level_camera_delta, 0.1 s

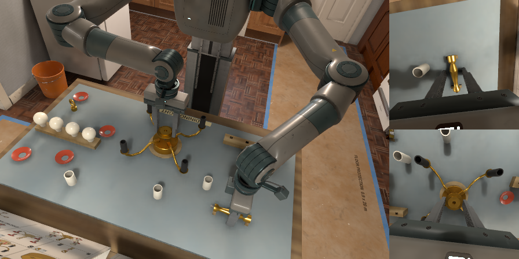R -31 664 602, 0 100 0, -95 0 30, 53. L 189 731 347, 0 100 0, -29 0 -96, 50. Base. Camera 757, 8 73 68, 99 -10 0

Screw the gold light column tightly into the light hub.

R500506501500500500491 L500500500 B500500500
